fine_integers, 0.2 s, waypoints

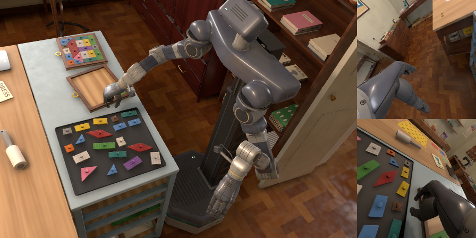R 483 -255 77, 0 0 -100, 95 -32 0, 11, tips 15 28 124, 15 65 126, 7 43 74, -10 41 65, -22 39 59. L 309 420 170, 0 0 -100, -87 -50 0, 96, tips 15 12 123, 21 -106 124, 4 -106 125, -13 -107 122, -28 -104 102. Base. Camera 848 786 1296, -39 -52 -75, -88 46 14
48331,-25454,7723,-25550,-18276,37,1105,1479,2815,12439,1495,6505,12591,657,4334,7399,-992,4079,6527,-2151,3852,5933,30937,42001,16961,-27216,15685,67,9600,1511,1202,12308,2106,-10566,12423,401,-10620,12530,-1250,-10691,12154,-2810,-10438,10221,0,0,0

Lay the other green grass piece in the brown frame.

50972,-21011,7762,-24035,-20222,53,1125,1492,2813,12445,1475,6560,12582,649,4330,7359,-995,4003,6561,-2124,3857,5940,30969,41995,16951,-27221,15691,65,9600,1511,1202,12308,2106,-10566,12423,401,-10620,12530,-1250,-10691,12154,-2810,-10438,10221,-15,-24,0
